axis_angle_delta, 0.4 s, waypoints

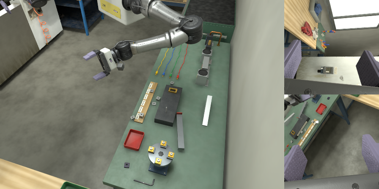R 593 -12 600, 5 79 -61, 94 -24 -25, 94. L 503 413 422, 99 -11 -12, 9 -32 94, 94. Base. Camera 849 1121 1026, -47 -51 -72, -73 68 -1

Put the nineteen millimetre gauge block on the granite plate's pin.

right position: 0.0 0.0 0.0
left position: -8.7 4.8 -16.2; rotation: -0.14 0.71 0.69 38.8
base: 0.0 0.0 0.0
